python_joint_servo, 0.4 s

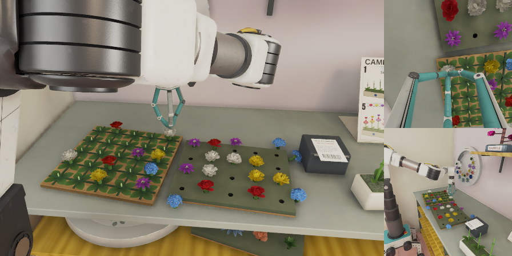R joints 68 34 -81 87 71 -85 -84, 632 -180 75, 0 0 -100, -71 70 0, 1, tips 0 -8 197, 6 3 196, -5 2 196. Torso joints 410. Base. Camera -250 -329 604, 85 7 -52, 9 -100 1
arm.servo_j([1.180, 0.602, -1.415, 1.516, 1.239, -1.476, -1.463])
arm.gripper.move(0.001)
arm.move_thumb(0.000, -0.008, 0.197)
arm.move_index(0.006, 0.003, 0.196)
arm.move_middle(-0.005, 0.002, 0.196)
torso.move(0.410)
base.move(0.000, 0.000, 0.000)

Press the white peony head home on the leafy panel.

arm.servo_j([1.164, 0.591, -1.422, 1.492, 1.227, -1.456, -1.472])
arm.gripper.move(0.011)
arm.move_thumb(0.000, -0.013, 0.199)
arm.move_index(0.011, 0.006, 0.199)
arm.move_middle(-0.011, 0.007, 0.199)
